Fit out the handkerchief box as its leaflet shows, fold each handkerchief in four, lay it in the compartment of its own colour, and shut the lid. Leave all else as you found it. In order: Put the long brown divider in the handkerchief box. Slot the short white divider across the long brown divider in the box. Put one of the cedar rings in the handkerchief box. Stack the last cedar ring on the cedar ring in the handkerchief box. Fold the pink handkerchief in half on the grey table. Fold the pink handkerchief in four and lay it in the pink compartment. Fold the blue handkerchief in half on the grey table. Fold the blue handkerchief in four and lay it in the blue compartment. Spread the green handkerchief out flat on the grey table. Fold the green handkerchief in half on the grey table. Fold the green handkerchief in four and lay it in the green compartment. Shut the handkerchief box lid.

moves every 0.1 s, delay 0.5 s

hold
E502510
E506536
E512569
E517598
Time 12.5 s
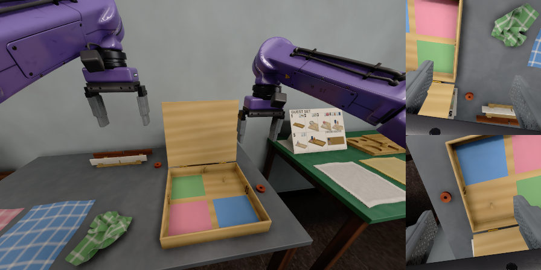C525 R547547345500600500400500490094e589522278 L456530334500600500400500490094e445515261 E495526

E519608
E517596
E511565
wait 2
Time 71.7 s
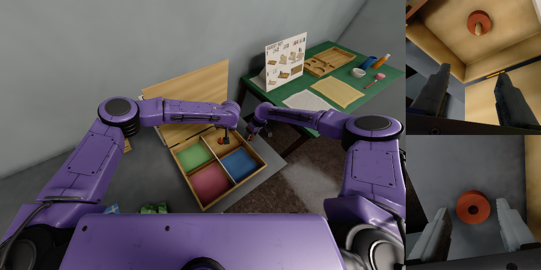C557 R578672361499600500414499449056e611572298 L534642355508593536403499524056e451570313 E500557

R500499500500500500460
R500499500500500500490
R500499500500500500490
R500500500500500500490
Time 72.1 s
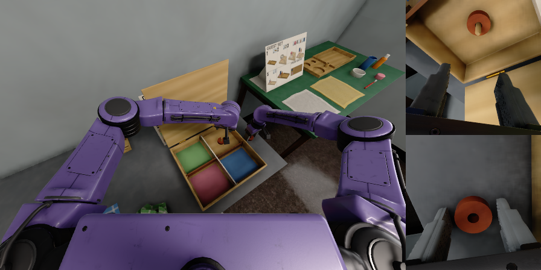C557 R578675361499600500414499449056e611573299 L534642355508593536403500524056e451570313 E500557

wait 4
R500490499e504499498 L493498496499500500500
R500480499 L484496491497500500500
R500468500 L471493483495500501500
R498459500 L460491476493500502500e460488499
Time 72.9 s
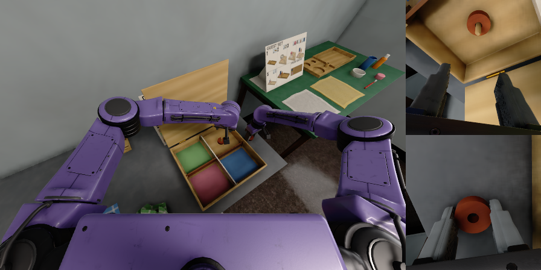C557 R578675361499600500414499449041e611573299 L534642355508593536403500524056e451570313 E500557

R493450499 L449489470491500502500e452486497
R485446498 L442488466490500502500e444485493
R469454497 L438486463489500503500e441484489
R452469496 L436487462488500503500e441486485
R438483494 L435486461488500503500e443488481
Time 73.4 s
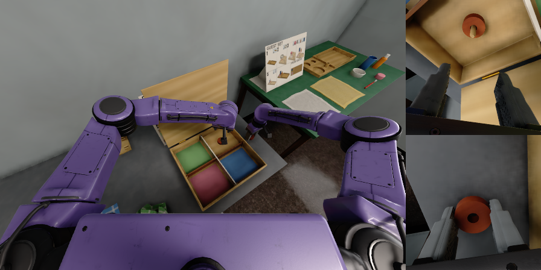C557 R578671361499600500414499449041e612571297 L531641353508594534403500524056e447568313 E500557

R433490494500499499500 L435486462488499503500e441488476
R430493494500499500500 L435486462488499503500e443489472
R431494493 L436486461488500503500e445492468
R434495493500499501500 L440487463489500503500e449493466
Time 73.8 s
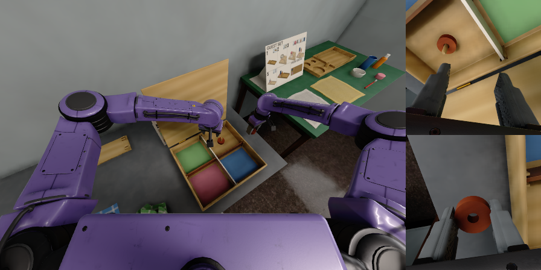C557 R575655360499600500414499450041e614564295 L514637344507596526403500524056e431563312 E500557

R439498494 L445488466490500503500e456494466
R454507496 L456490473492500503500e465497471
R470514498 L466492480493500502500
R486515499 L480496488
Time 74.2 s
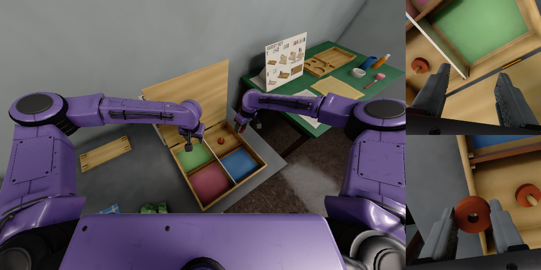C557 R555650359500600500414500449041e606560301 L495633332504599514403500524056e413560305 E500557

L490498494497500501500
hold
hold
R500500499
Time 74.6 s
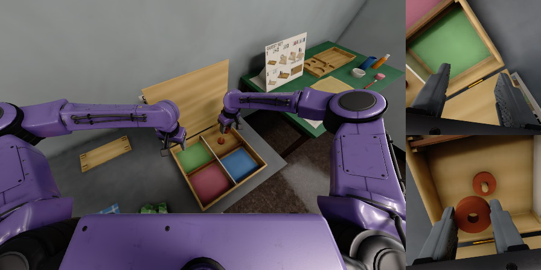C557 R536650357500600500414500448041e594560308 L477629322501600504403500524056e398558295 E500557

hold
R501504498
R502512495500500499500
R504519492
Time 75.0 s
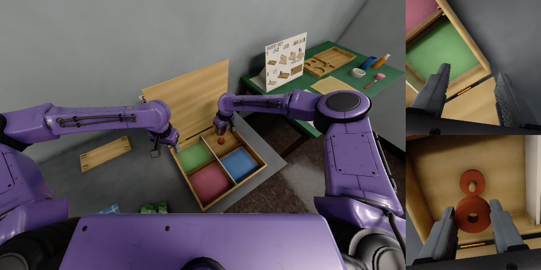C557 R532653357499600500414499448041e591562309 L472628319500600500403500524056e393558291 E500557

R504524490
R504521491e503511500
R503514494
hold
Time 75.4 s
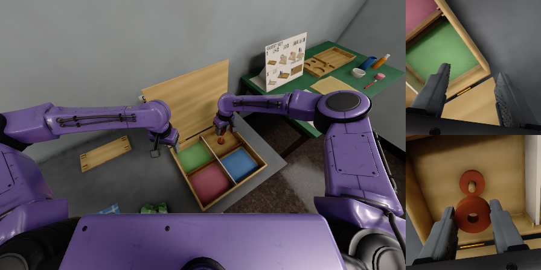C557 R532654357499600500414499448041e591562309 L472628319500600500403500524056e394558292 E500557

R500502499
hold
hold
hold
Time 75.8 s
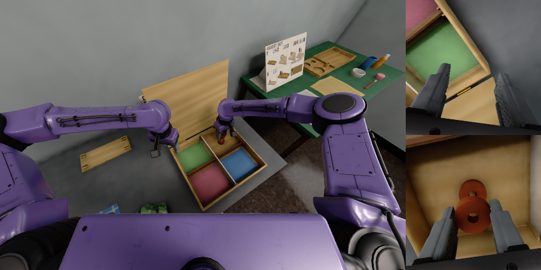C557 R533660354500600500414500448041e591564309 L471628319500600500403500524056e393558292 E500557

R500502499
R500504499
R500506499
R500507500
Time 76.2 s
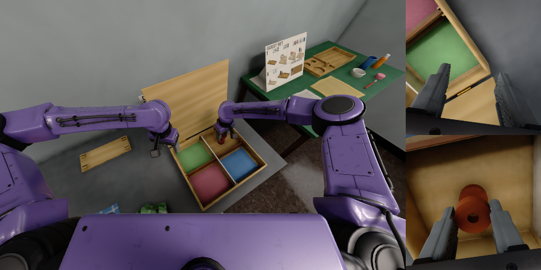C557 R534661354500600500414500448041e591565309 L471628319500600500403500524056e393558292 E500557

R500507500
R500507500
R501507500
R500508500
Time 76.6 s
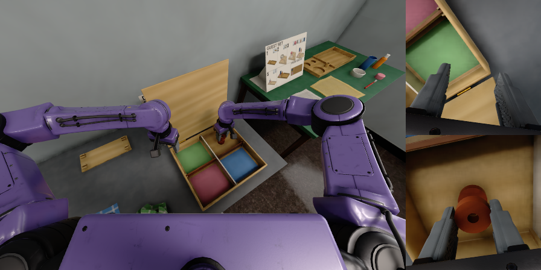C557 R533662353500600500414500448041e591565309 L471628319500600500403500524056e393558291 E500557

R500508500
R500507500
R500507500
R500507500
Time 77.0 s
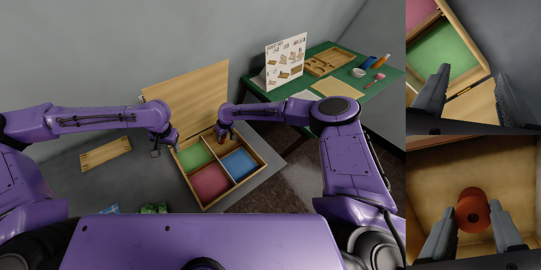C557 R534664353500600500414500448041e591566309 L471628319500600500403500524056e393558291 E500557

R500507500
R500507500
hold
hold
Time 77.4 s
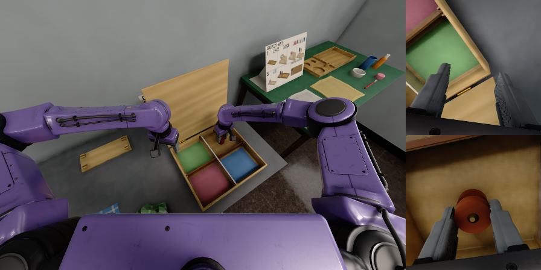C557 R534667353500600500414500448041e590568309 L472628319500600500403500524056e393558291 E500557

hold
hold
hold
R500499500500500500516
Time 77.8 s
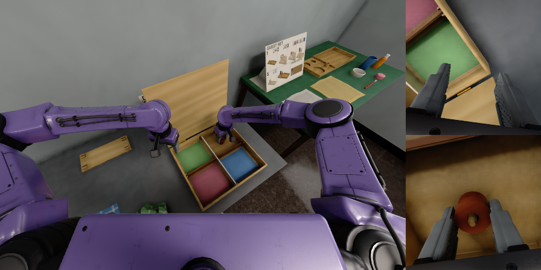C557 R534669353500600500414500448041e589569310 L471628319500600500403500524056e393558291 E500557

R500498500
R500496500
R500487500
R500477500e506489498
R500464500e509480496
R500454500e510476495
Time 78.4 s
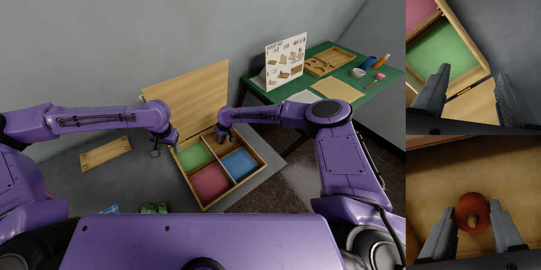C557 R534669353500600500414500448048e589569310 L471628319500600500403500524056e393558291 E500557

R500445500e511471493
R500442499e510469492 L500500499
R500446499e509473492
R500456500
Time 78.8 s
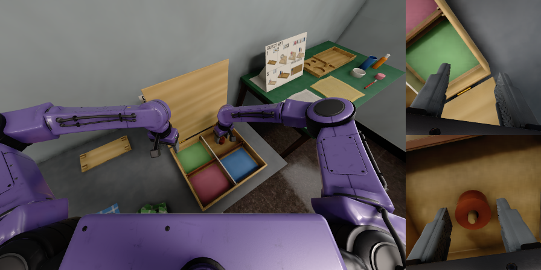C557 R534666353500600500414500448057e590567309 L471628319500600500403500524056e393558291 E500557

R501472500
hold
R500495500
hold
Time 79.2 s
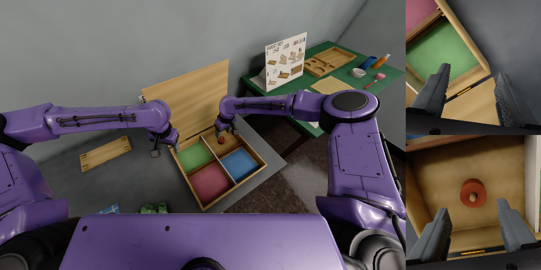C557 R534651354500600500414500448057e593559307 L471628319500600500403500524056e393558291 E500557

hold
hold
B497500500
B487500500
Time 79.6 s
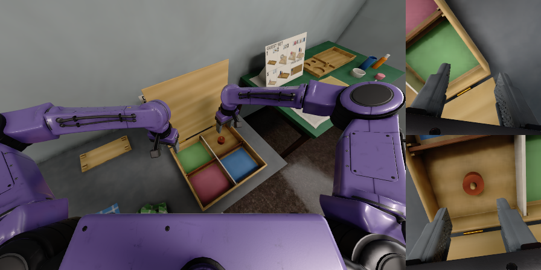C557 R534640354500600500414500448057e595553306 L471628318500600500403500524056e393558292 E500557

B473500500
B458500500
B447500500
B438500500
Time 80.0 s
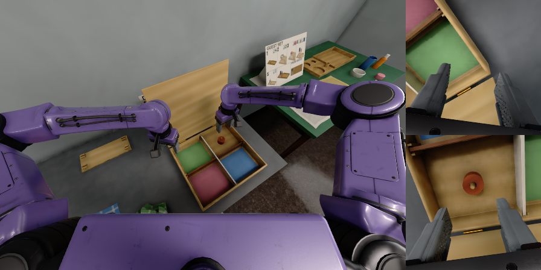C557 R534639354500600500414500448057e595553306 L471628318500600500403500524056e393558291 E500557

B434500499
B433500499
B436500499
B442500500
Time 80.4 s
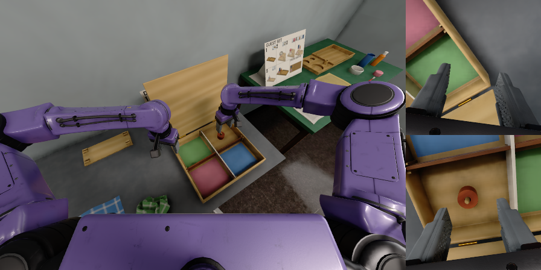C557 R534640353500600499414500448057e595553307 L471628318500600499403500524056e393558293 E500557

R500500500 B453500500
B466500500
B481500500
B490500503
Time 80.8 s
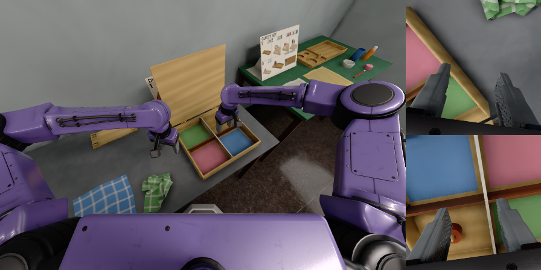C557 R534639354500600500414500448057e595553309 L471628318500600500403500524056e393558295 E500557

B489500513
B479499529
R498498497500499499500 B466499545
L497497493 B454498558
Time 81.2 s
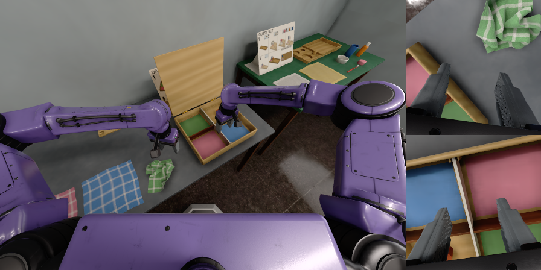C557 R534639354500600501414500448057e595553308 L471627319500600500403500524056e393558294 E500557

B445497568
R499498498 B439496578
B437495580
L501500500 B437495579
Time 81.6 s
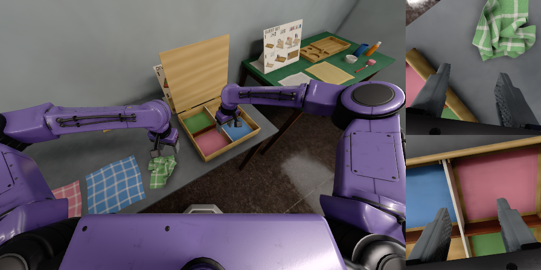C557 R533640352500600499414499448057e596553303 L471628317500600499403500524056e394558292 E500557

B439496576
B444496568
B451497560
B461498549
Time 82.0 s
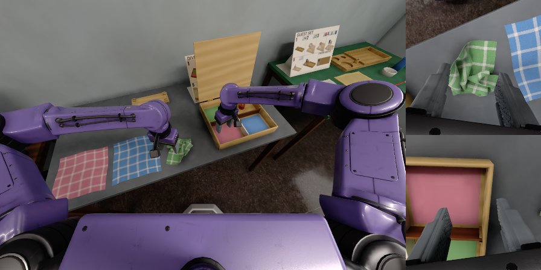C557 R533639353501600500415501447057e597553307 L471628318500600500403500524056e396558298 E500557

R502502502 L502501503 B472499533
B485499518
B498499509
R502502503 L502501503 B511500511
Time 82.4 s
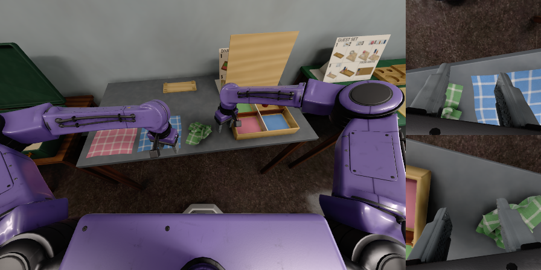C557 R533639354501600500415501448057e597553307 L471628319500600500403500524056e395558297 E500557

B522500522
B533501536
R498501502 B542501547
B551502557
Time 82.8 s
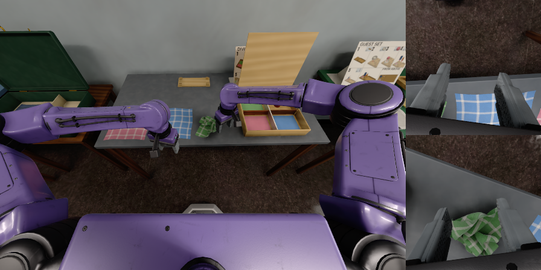C557 R533639354501600500415501448057e595553307 L471627319500600500403500524056e394558293 E500557

L498501502 B559503564
R499501501 B566504572
R498501502 B571505576
L498501501 B573505579
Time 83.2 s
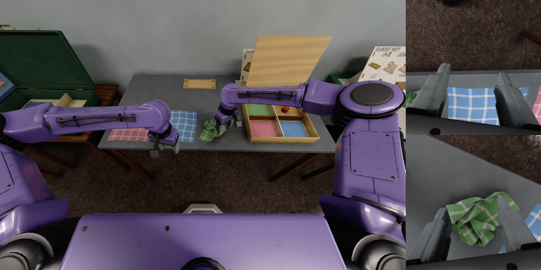C557 R533639354500600500415500448057e595553303 L471627319500600500403500524056e394558292 E500557

R498500501500500500500 B575506580
B575506579
R499499499 B573506577
B568505571
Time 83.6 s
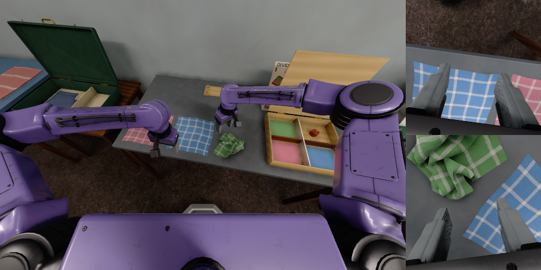C557 R533639354501600500415500448057e596553300 L471628319500600500403500524056e394558291 E500557

B563505566
B557504557
B549503549
R501499498 B539502538
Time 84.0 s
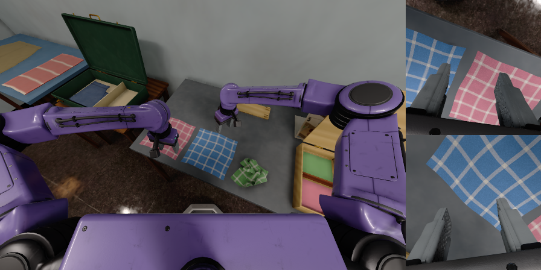C557 R533640354500600500415500448057e596553300 L471628318500600500403500524056e395558290 E500557

L501499498 B528502528
R502498497 B517501517
R502498497 L502498497
R502498497
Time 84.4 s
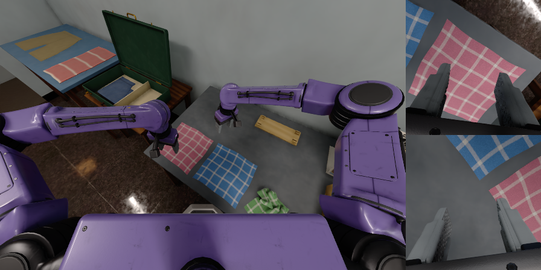C557 R533640353501600500415500448057e596553301 L471628318500600500403500524056e394558290 E500557

hold
hold
hold
R497503498500499500500 L499503505500505500500 B500500500
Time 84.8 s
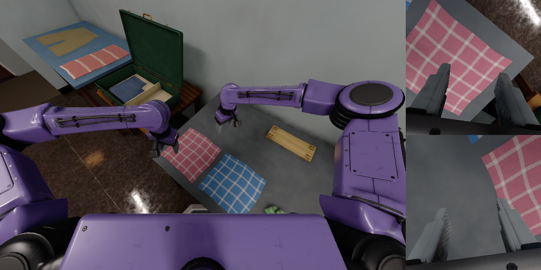C557 R533640353501600499415500448057e595553304 L471628318500600499403500524056e394558290 E500557

R495504493500498500497 L500506508500512500497
R493506488500497500500 L500511513500521500500
R491507486500497500500 L501515518500529500496
R488509484500496500500 L500519523500536500500e506519509
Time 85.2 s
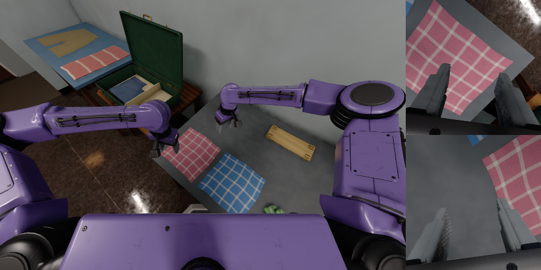C557 R534639354500600500415500448057e594553306 L471628319500600500403500524056e393558292 E500557

R485511481500495500496 L499521527500541500497e506522509
R484513478500494500500 L499522528500544500500e507522509
R482514474500494500500 L499523528501545500500e507521508
R481515473500493500500 L500522528501545500500e508520509
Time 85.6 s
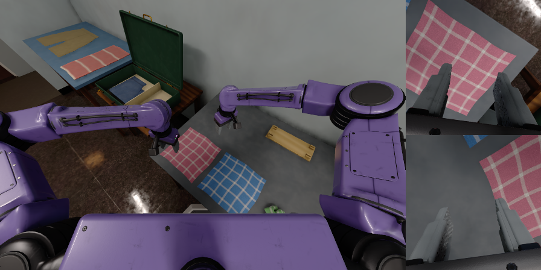C557 R532641352501600500416500446054e594553306 L471630321500600500407500536050e394559292 E500557

R480516471500493500495 L500522528501545500496e510521508
R479516471500493501500 L500522528500545500500e510521508
R479517471499493501500 L500523528500545500500
R479516471499493501500 L500523529500546499500
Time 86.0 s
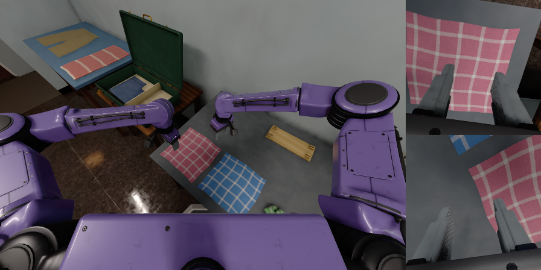C557 R528644346501600500419501442050e593553306 L472636329500600499431500572047e396565295 E500557

R480516472500493500496e487506505 L500523529501546499497
R481514474500493500500e486507505 L500523529501546499500
R483513476500494500500e486509505 L500522528501545500500
R485511479500494500500 L500522526501543500500
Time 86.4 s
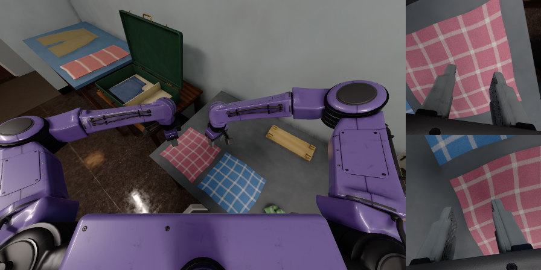C557 R521649337500600500423501436045e590554308 L472643338500600499473500596043e399571298 E500557

R487510482 L500520525501539500500e513518505
R490508485500496501500 L500517521501533500500e512516504
R491507487500497501497 L500512516501525500500
R494504491 L500507510500516500500
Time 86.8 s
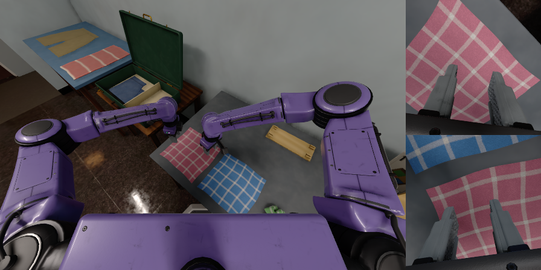C557 R515654328500600500429500430041e586556309 L472650347500600499521501598040e403577300 E500557

hold
hold
L500500500
R500500500
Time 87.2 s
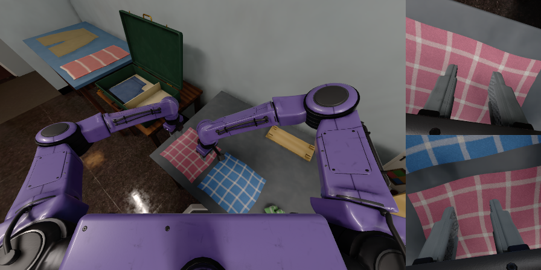C557 R511657323500600500432500427041e582558311 L472657354500600500559500581040e408582302 E500557

hold
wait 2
R500509499500499500500 L499509499
R500519499 L497519498501499500500
R499531498500498499500 L496531497
